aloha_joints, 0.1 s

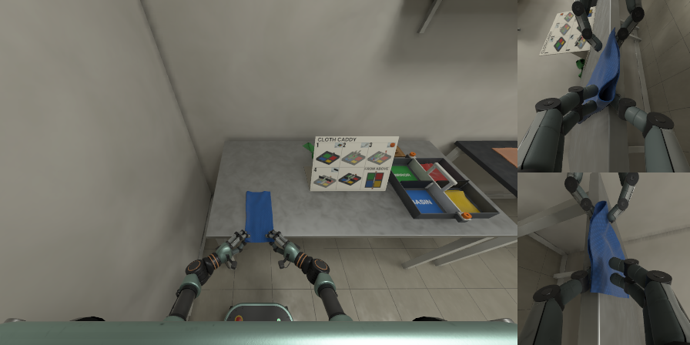R joints -12 -2 67 103 -49 -112, 426 -50 810, 64 74 -22, 31 1 95, 14, tips 0 -16 145, 12 15 146, -12 15 146. L joints -12 -1 68 104 -49 -113, 425 58 811, 65 -73 -21, -31 0 -95, 14, tips 0 16 145, 12 -15 147, -12 -16 147. Torso joints 836. Base. Head 0 49. Camera 130 0 1595, 66 0 -75, 0 -100 0
[-0.216, -0.017, 1.179, 1.822, -0.855, -1.965, 0.11, 0.000, 0.016, 0.145, 0.012, -0.015, 0.147, -0.012, -0.016, 0.147, -0.209, -0.033, 1.174, 1.790, -0.848, -1.963, 0.11, 0.000, -0.016, 0.145, 0.012, 0.015, 0.146, -0.012, 0.015, 0.146, 0.836, 0.000, 0.000, 0.000, 0.000, 0.849]

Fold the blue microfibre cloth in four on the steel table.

[-0.217, -0.016, 1.176, 1.824, -0.856, -1.968, 0.00, 0.000, 0.001, 0.139, 0.012, -0.003, 0.143, -0.012, -0.004, 0.143, -0.209, -0.033, 1.174, 1.791, -0.848, -1.965, 0.06, 0.000, -0.014, 0.145, 0.012, 0.014, 0.146, -0.012, 0.014, 0.146, 0.836, 0.000, 0.000, 0.000, 0.000, 0.849]
